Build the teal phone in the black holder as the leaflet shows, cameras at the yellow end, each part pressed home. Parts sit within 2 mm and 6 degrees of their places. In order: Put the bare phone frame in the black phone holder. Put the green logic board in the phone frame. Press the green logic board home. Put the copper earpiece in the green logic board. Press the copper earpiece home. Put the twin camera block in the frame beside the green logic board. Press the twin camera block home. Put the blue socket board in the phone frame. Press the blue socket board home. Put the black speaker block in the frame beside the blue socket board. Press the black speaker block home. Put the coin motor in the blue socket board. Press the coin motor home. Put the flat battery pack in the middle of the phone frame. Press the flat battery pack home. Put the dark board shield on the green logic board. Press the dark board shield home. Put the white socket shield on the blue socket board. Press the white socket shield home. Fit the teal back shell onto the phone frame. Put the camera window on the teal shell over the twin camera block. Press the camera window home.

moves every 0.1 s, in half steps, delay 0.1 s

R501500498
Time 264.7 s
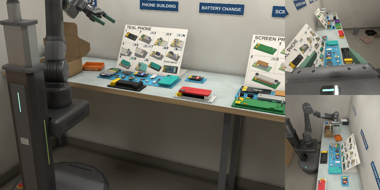C521 R457583759580545460458495410110e395524699

R501494498
R499484497e500486500
R498470499e500470500
R500458500e500460500
R501450498e499458497
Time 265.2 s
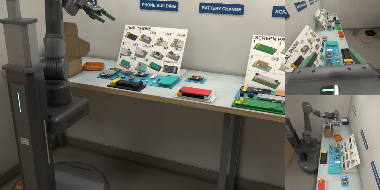C521 R457579759580545460458495410110e395521699

R501450498e500458496
R499454497e501460498
R499462497e500460500
R501462498e499460502
R500462500e499460502
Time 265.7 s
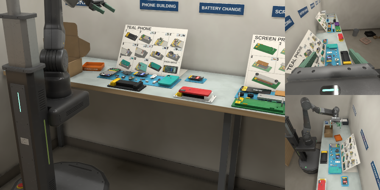C521 R457566758580545460458495410110e395510698

R500458500e500460500
R499460497e500460500
R499460497e500460500
R501460498e500460500
R501462498e499460502
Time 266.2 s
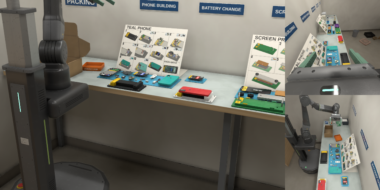C521 R457556759580545460458495410110e395499698

R501472498e500460504
R498486499e500476504
hold
hold
hold
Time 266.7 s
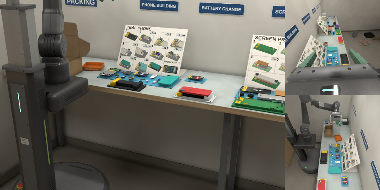C521 R457551759580545460458495410110e395492699

hold
R501522498496502503473
R501548498495506509500
R502568496513516522500
R503572495537528537500
R502566492552538544500
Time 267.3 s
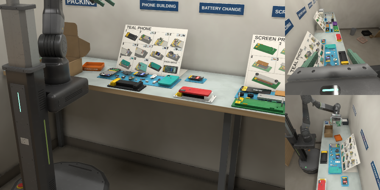C521 R457560759574552457453493412089e396493703

R499556493558544545500
R499552493559550543500
R498550495555554542500
R496552495551558542500
R493550496546562541500
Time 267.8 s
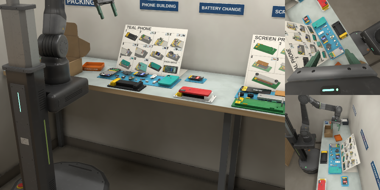C521 R457576757529592473420507441083e401491697

R493550496544566542500
R493550496540568541500
R492550498537572541500
R491548500534574544500
R491548500528576546500
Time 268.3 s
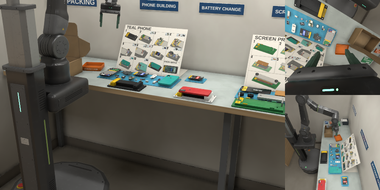C521 R455591757485598509401485500083e406491692

R492546503526578547500
R491546504523580548500
R491544504518580548500
R493544505515580550500
R495542506515580550500
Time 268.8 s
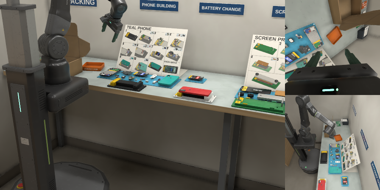C521 R454604757468580551440441554083e414492692

R495542504510580550500
R497542505507580553500
R498542508505578552500
R501542507502578553500
R500542504501576552500
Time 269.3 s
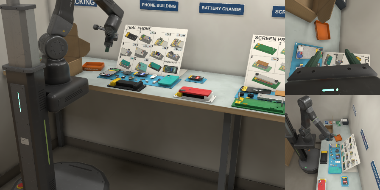C521 R453616759484561577522426563083e425496694

R502542505499574551500
R503542504496570547500
R503544504494568546500
R504546505494568546500
R505546503493568546500
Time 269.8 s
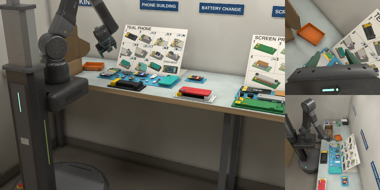C521 R454628760510561578585454525083e433500700

R506548501492566543500
R504552500491564540500
R504562500490558537500
R503570499489548535500
R502560501490530524500
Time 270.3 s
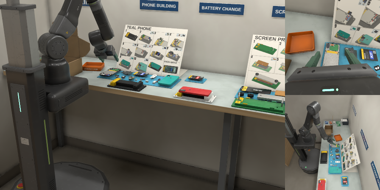C521 R456642761526575561595491470083e439506710

R500544500492512512500
R498522499
hold
hold
hold
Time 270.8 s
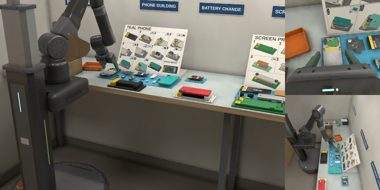C521 R456653761525581553590500457083e445512717

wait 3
R498498499
hold
hold
R496510498
R496522498
R496524498
R497518496
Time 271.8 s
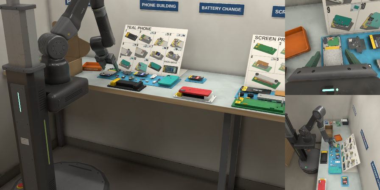C521 R456655761525581553591500458083e447515718

hold
R498502499
hold
hold
R498498499500500500475
hold
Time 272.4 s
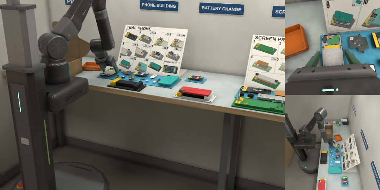C521 R456658761525581553591500458083e450517720

hold
hold
R499496497
R499478497504500497500
R501456494505498494500
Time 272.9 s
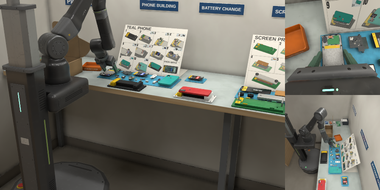C521 R456657761525581553591500458071e449517720

R507440477510494489500
R516436459512486486500
R525454447512476486500
R525476446512470486500
R525488446511466488500
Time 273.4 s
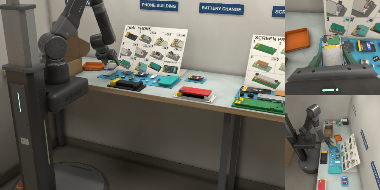C521 R460644752525572564595493470071e445508706

R524490445508462488500
R524490445506458488500
R521492446504456488500
R523496447501454489500
R523498447497448487500
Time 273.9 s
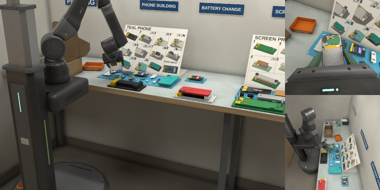C521 R466641737506566575598483507071e453508691

R522502444493444487500
R522506444489440490500
R524512445484436492500
R523514447479432496500
R523518447474430498500
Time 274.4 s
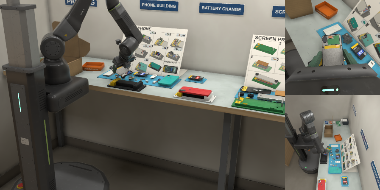C521 R473643721472573563578479559071e457511687

R525520446471432499500
R526520444472446502500
R527520447478466504500
R518528464487484504500
R508532484495496504500
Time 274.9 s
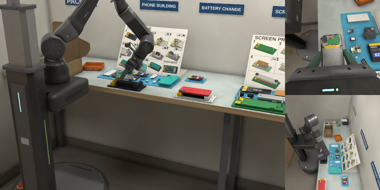C521 R479647707449581528544496590071e464518693

R500522496498500504500
hold
hold
hold
hold
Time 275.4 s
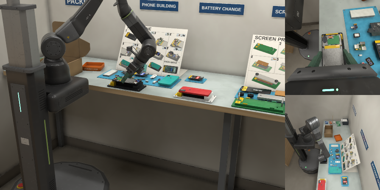C521 R480652705446581525542500591071e469522694

hold
R498504504
R498510504
hold
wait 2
R497502501499500497500
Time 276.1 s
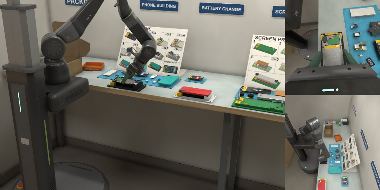C521 R480654705446581525542500591071e470523694

R497504501
R498504499
R497506501
R496512500
R495516502
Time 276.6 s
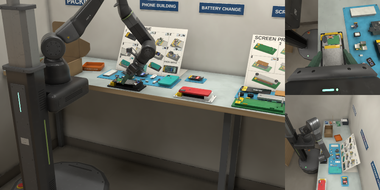C521 R480654705447581525542500591071e470523694

hold
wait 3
R496510500
R497504501
R497502501
hold
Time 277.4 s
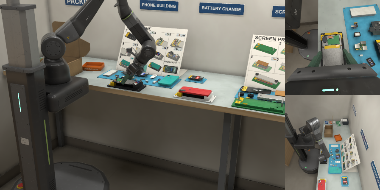C521 R480654705447581525542500591071e470523694

hold
R497502501498500499511
hold
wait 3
R498500499
R498490499501504498500
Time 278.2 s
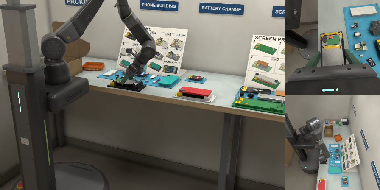C521 R480655705447581524542500591082e470524695

R500470504501510498500
R502462514500522500500
R503468524500542500500
R504478531500554500500
R507486535500558500500
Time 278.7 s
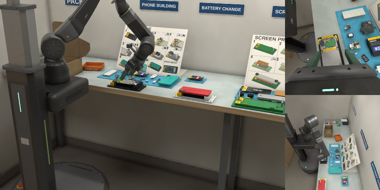C521 R481648708452581533558500582082e465518692

R508494538502560501500
R510498539502560501500
R509498536500558500500
R510498537501558498500
R508498538501560498500
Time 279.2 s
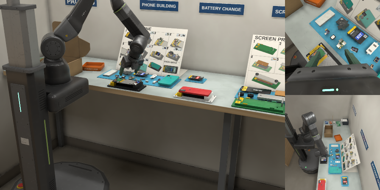C521 R484647718477581554592501539082e460513689

R509498536500560500500
R509500536500558500500
R510500534501558498500
R509504536501558498500
R509510536500556500500
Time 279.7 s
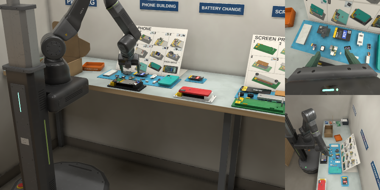C521 R487647728509581558599500484082e454509692

R507518530500544500500
R504526518501524498500
R501524507
R499510502502502501500
hold
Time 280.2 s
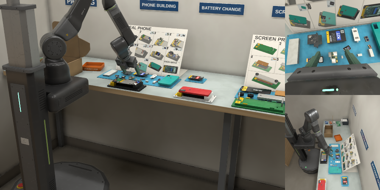C521 R489652735528581552589499454082e456512697

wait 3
R497500501500500500463
hold
R498498499
hold
hold
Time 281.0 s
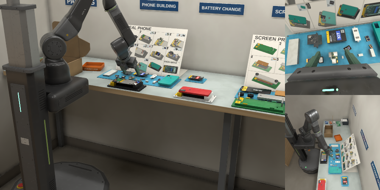C521 R489652735527581552588500453076e456512697

hold
R497500501
R497508501
R498516499
R498518499
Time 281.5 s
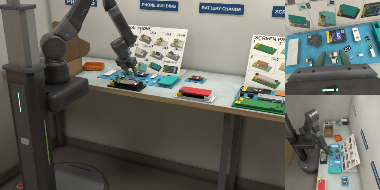C521 R489653735527581552588500453045e457513698

R498516499
hold
hold
hold
R498500499498500499484
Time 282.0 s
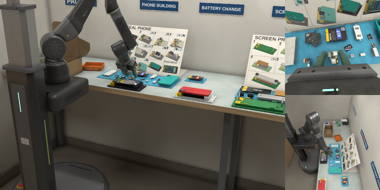C521 R489656735527581552588500453045e460515698

hold
hold
hold
hold
hold
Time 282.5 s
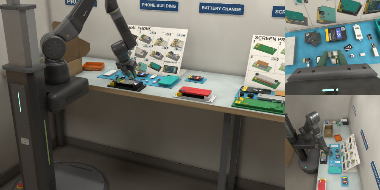C521 R489656735527581551588500453033e460515698

R496490500
R496474498501500498495
R487460486501498498500
R472452468500496500500
R457460449500496500500
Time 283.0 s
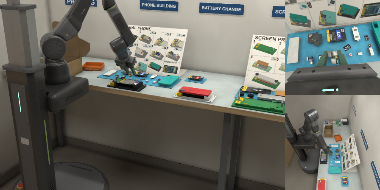C521 R487651733527581552589499454033e455511696

R444480433500494500500
R444498433
R450506443500496500500
R464512461
R480518478
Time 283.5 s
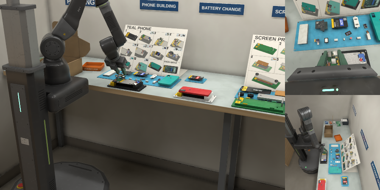C521 R475647718526581553590499457033e451506685

R491518491
hold
hold
hold
hold
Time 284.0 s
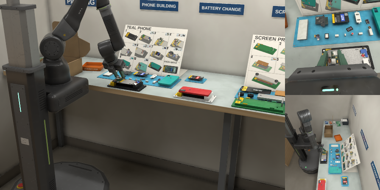C521 R472650715525581553591499458033e455508682

hold
R497502501
hold
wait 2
R497502501
R497506501
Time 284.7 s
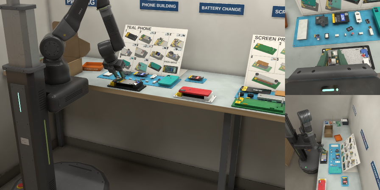C521 R472651715525581553591500458033e456509682

R498506499
R498504499
R497502501
hold
hold
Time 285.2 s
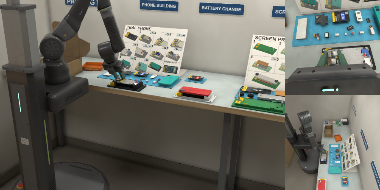C521 R472652715525581553591499458033e457510682

R499500502500500500510
R499500502500500500506
hold
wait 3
R498496499
R498492499
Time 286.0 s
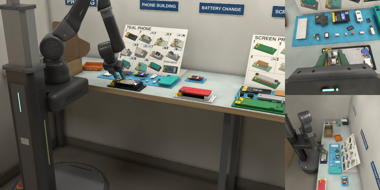C521 R472652715525581553591500458039e458510682

R498492499
hold
R497498501
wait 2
R498500499500500500477
hold
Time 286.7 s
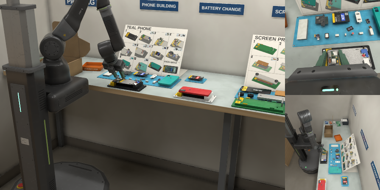C521 R472651715525581553591499458039e456509682

hold
hold
hold
hold
R499502502
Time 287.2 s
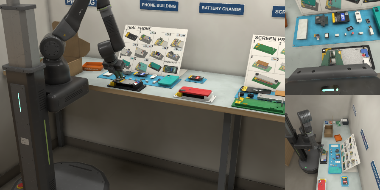C521 R472651715525581553591500458016e456509682

R499508502
R498514504
R500520504
R499524506499500502500
hold
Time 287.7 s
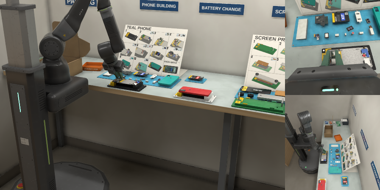C521 R472652715526580554591499458016e458510682

R501524507
hold
R500518504
R499510502
R497504501
hold
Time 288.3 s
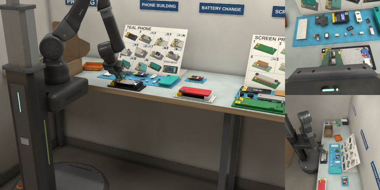C521 R472652715525580554591500458016e458510682

hold
R510484503497500501503
R529468506497498501500
R563472512497492501500
R599486517496488503500
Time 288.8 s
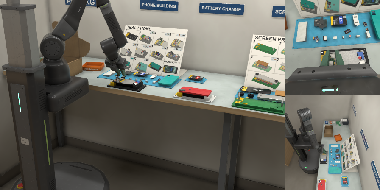C521 R476648716524581553591500459019e452507683

R620496521495484502500
R624500521493484501500
R625500519493484501500
R621500519493484501500
R604510517493488501500
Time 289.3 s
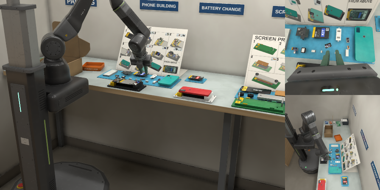C521 R510647721514584552596500473019e458512689

R581520512496490500500
R548530507
R520532501
R503520499
R498506499
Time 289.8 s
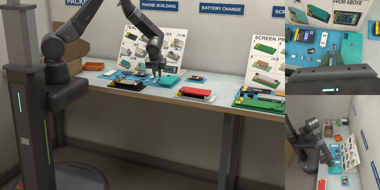C521 R525653723510586550598500479019e469522693

hold
hold
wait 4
R498510499
R498522499
R499524497
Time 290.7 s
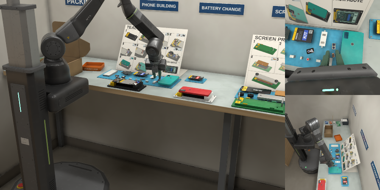C521 R525655723511586550598500479019e470524693

R498518499
R498510499
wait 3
R497498501500500500489
hold
R498498499
hold
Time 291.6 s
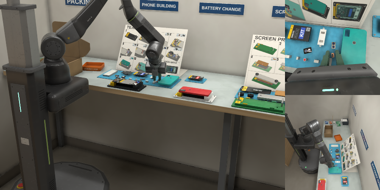C521 R525659723511586550598500479019e473526693

hold
R498498499500500500497
hold
hold
R497488501
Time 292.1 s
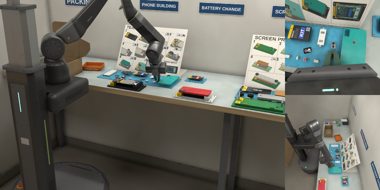C521 R525659723511586550598500479007e473526693

R497468501
R479450496500502500500
R447440489500506500500
R416450484500510500500
R394476480500514500500
